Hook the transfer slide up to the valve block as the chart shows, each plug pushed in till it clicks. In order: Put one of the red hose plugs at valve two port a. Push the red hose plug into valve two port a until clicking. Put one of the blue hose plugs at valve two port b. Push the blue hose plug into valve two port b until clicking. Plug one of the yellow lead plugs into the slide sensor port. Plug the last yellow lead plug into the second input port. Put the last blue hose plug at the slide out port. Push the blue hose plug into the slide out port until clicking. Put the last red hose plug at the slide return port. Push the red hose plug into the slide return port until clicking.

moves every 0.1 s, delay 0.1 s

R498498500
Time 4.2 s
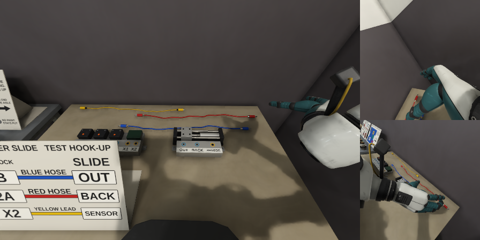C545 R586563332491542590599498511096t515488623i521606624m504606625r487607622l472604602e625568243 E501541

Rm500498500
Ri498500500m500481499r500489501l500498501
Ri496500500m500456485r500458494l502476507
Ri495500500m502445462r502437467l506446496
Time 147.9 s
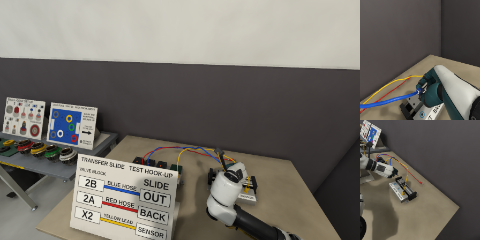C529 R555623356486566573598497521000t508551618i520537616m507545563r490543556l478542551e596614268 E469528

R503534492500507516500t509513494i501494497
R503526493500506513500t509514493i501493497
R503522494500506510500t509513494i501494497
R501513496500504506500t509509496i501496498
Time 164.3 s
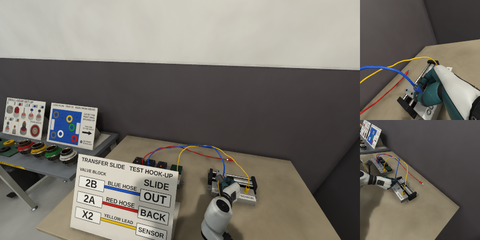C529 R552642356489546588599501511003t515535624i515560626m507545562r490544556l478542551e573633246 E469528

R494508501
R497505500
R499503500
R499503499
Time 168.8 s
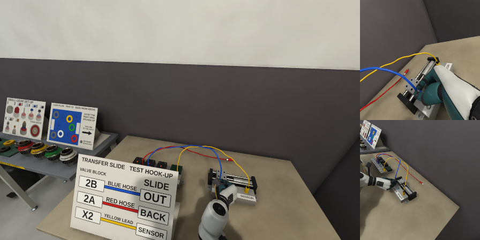C529 R551643356489546588599501512000t515535625i516554626m506543574r490540566l479539559e572633245 E469528

Rt502526491i504477489l501500497
R498500500t502525491m500500497r500500497
R498503500m500500497r500500497l501501498
R499508500m500500497l500500498
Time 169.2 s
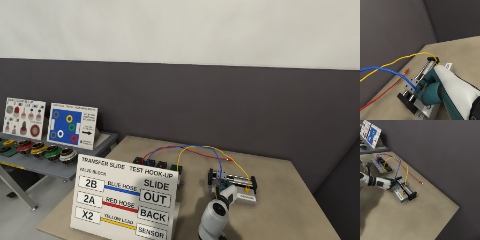C529 R551644356489546588599501512000t516538624i517555626m506544570r490540562l479540556e572633245 E469528

R499512500m500500497r500500497l500500498
R500515499m500500497l500500498
R500518500m500500497r500501497l500501498
R500520501t498521492i502477490m500500497l500501498
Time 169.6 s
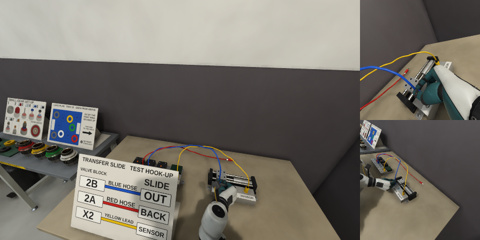C529 R551645357489544589599500512000t519538624i518554626m506544566r490540559l479540553e572633245 E469528

R500520502t498515495i501483494m500501498
R499517502t497509497i500489496m500501500r499502500l500501500
Rt496508498i499490497m500500503r500501501l500500502
Rr500500502l500499503
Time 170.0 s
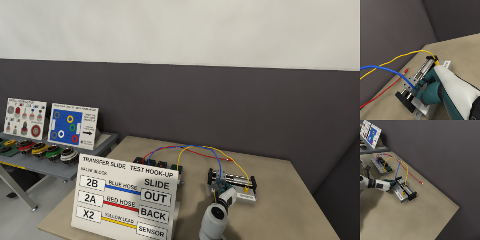C529 R551647357489543590599500512000t520538624i519556627m506544565r490542558l478541552e571634246 E469528

R500516503i499489496m500499503r500499503
R500515503
R500511503
R500506503
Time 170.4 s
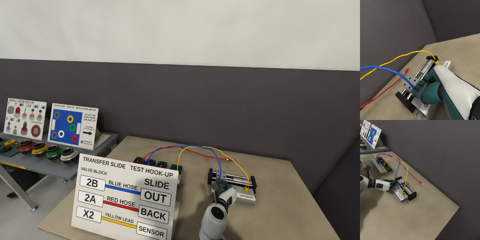C529 R551646357489543590599500512000t519538625i517555627m506543568r490541561l478540555e571634246 E469528

R499501503
R498498504
R498496504
R498496503t499509497i502489496m500500501r500500501l501500501
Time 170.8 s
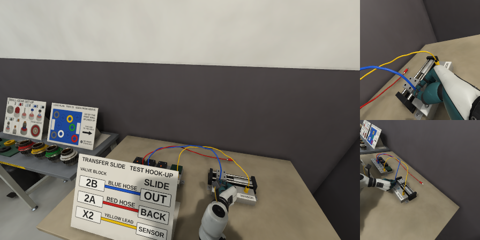C529 R551645356489546588599501512000t516538625i516555626m506543568r490541561l478540555e572633245 E469528

R498498502
R498500502
Ri502489497
hold
R498500502
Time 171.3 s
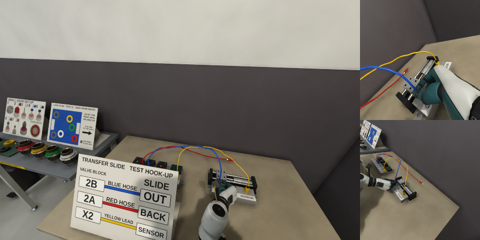C529 R551645356489546588599501512000t515538625i516555627m506543569r490541562l479540556e572633245 E469528

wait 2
Rt500508498i501491497m500500501
Rt500502499i500498499m500500503r500500502l500500502
Rt499494499i499506499m500500504r500499503
Rt499492500i499509499m500500504r500499503
